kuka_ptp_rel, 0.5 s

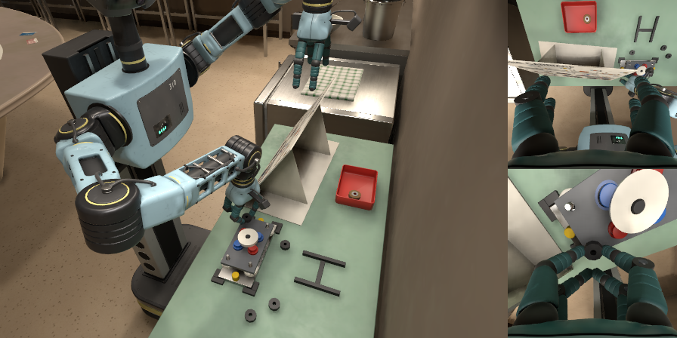R joints 100 41 -107 119 97 -76 -169, 373 -104 66, -9 5 -99, -44 -90 0, 19, tips 18 -16 131, 19 19 131, -19 5 127, -19 -6 127. L joints 126 14 -91 57 -63 115 -41, 491 88 402, 0 0 -100, 0 -100 0, 112, tips 19 66 131, 19 -66 131, -19 -66 131, -19 66 131. Torso joints 654. Base. Camera 640 -609 729, -30 68 -67, 93 37 -5

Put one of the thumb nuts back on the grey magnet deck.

R: PTP_REL {A1 1.06, A2 0.62, A3 -1.54, A4 1.24, A5 -4.56, A6 4.92, A7 61.28}
R: GRIP(4.4)
L: PTP_REL {A1 -0.17, A2 0.21, A3 -0.04, A4 0.45, A5 -0.02, A6 -0.25, A7 0.17}
SET_torso({t1 1.9})
